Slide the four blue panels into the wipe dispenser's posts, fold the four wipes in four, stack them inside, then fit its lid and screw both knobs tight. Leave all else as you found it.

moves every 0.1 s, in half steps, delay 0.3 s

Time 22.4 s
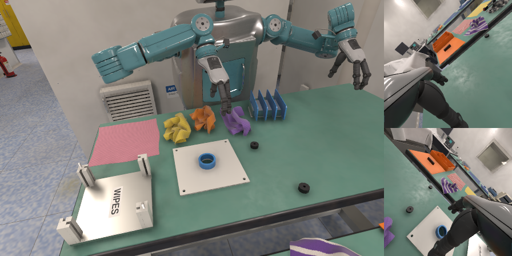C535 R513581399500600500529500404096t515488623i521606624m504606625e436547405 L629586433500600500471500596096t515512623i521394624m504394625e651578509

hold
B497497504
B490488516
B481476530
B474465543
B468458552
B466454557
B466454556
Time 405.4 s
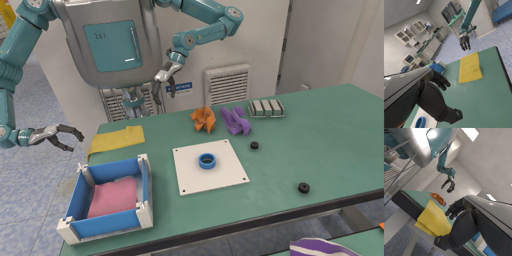C535 R375621409564577510576436512055t515511624i521581625m504582625e308561453 L465593437494600493563509577062t515492624i521415625m504414625e536542507

R500504500
R503510499500500496500
R506516499501500491500
R507524497503500488500
R507530497501500487500
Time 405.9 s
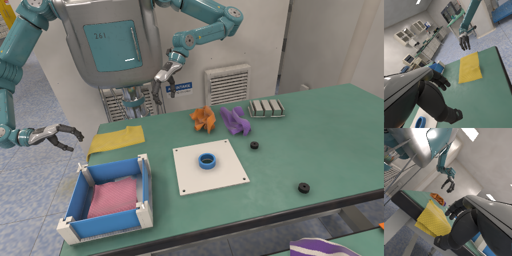C535 R375621409564576510576436512055t515511624i521581625m504582625e308561453 L465593437494600493563509577062t515492624i521415625m504414625e536542507

R510532499501500487500
R513528501503500488500
R519522503502500489500
R523516505
R526512505499500497500
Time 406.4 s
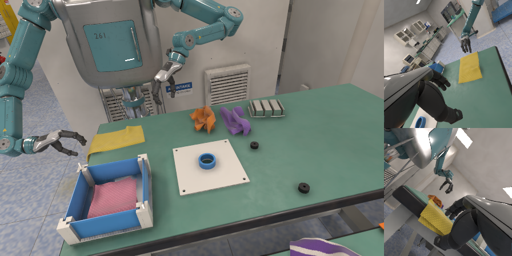C535 R377627409572569511568427510055t515511624i521581625m504582625e320566449 L465593437494600493563509577062t515492624i521415625m504414625e536542507

R527508506
R530502505
R529504507
R529502507
R524496506
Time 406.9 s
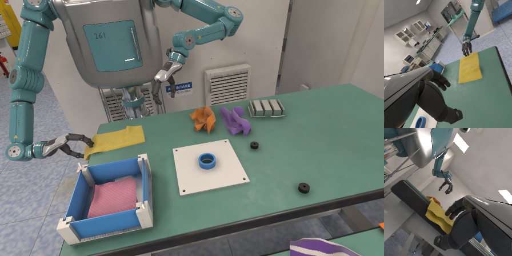C535 R384630410576564511563423510056t515511624i521582625m504582625e331568446 L465593437494600493563509577062t515492624i521415625m504414625e536542507

R514486504
R506476502
R503470499
R502470501501500498500
R502470501
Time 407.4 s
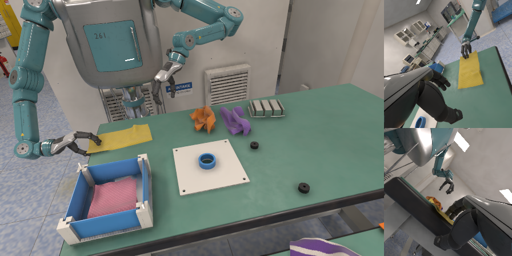C535 R390629411575565511564424510055t515511624i521582625m504582625e328569449 L465593437494600493563509577062t515492624i521415625m504414625e536542507

R500472500
R500478500500500500500
R500486500
R500494500
hold
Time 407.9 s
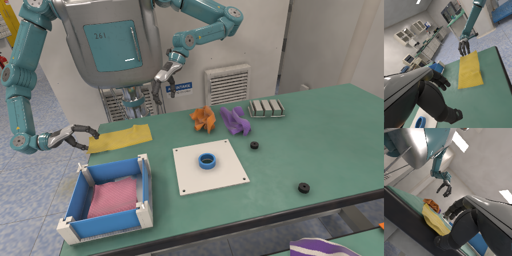C535 R391621411576564512564423510055t515511624i521582625m504582625e320567452 L465593437494600493563509577062t515492624i521415625m504414625e536542507

hold
R500508500
R502516501
R504516500
R504510500
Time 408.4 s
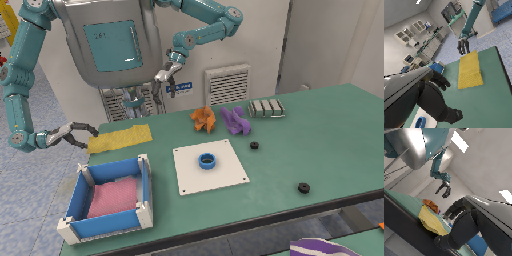C535 R391619411576564512564423510055t515511624i521582625m504582625e318567452 L465593437494600493563509577062t515492624i521415625m504414625e536542507

R504504500
R504498500
R503492502
R502488501
R500490500t500501500
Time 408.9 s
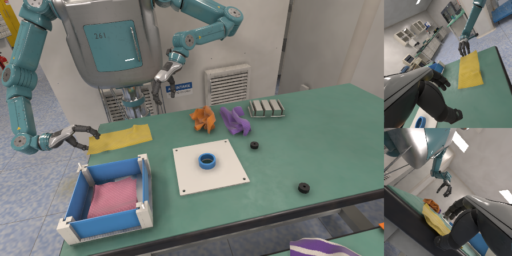C535 R392622412576564512563423510055t515511624i521582625m504582625e321568452 L465593437494600493563509577062t515492624i521415625m504414625e536542507

hold
Rt500502500
hold
hold
R498502499t500501500i500495500m500496500
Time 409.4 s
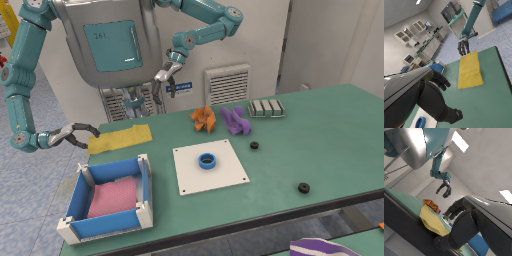C535 R392620412576564512564423510056t515511624i521582625m504582625e319567452 L465593437494600493563509577062t515492624i521415625m504414625e536542507

R496502500m500495500
R494502498i500495500m500495500
R494502498i500495500m500495500
R496502500i500495500m500495500
R497502501i500495500m500495500
R496502500i500495500m500495500
R496502500i500495500m500495500
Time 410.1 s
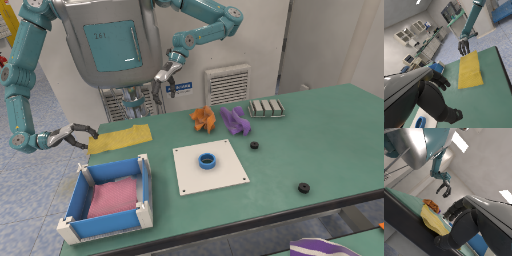C535 R391621412576564512564423510048t515512624i521575625m504575625e319567452 L465593437494600493563509577062t515492624i521415625m504414625e536542507

R497502498i500495500m500495500
R497502498t500499500i500495500m500495500
R496502500i500495500m500495500
Ri500495500m500495500
R496502500i500495500m500495500
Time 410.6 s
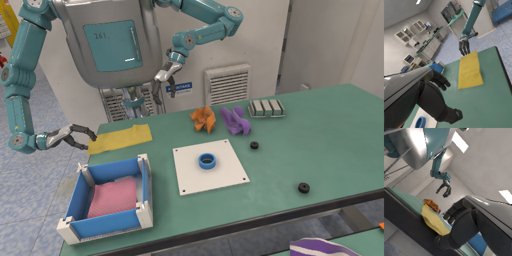C535 R390621411576564512564423510040t515512624i521567625m504568625e319567452 L465593437494600493563509577062t515492624i521415625m504414625e536542507

Ri500495500m500495500
R497502498i500495500m500495500
R496502500i500495500m500495500
Ri500495500m500495500
R496502500i500494500m500495500
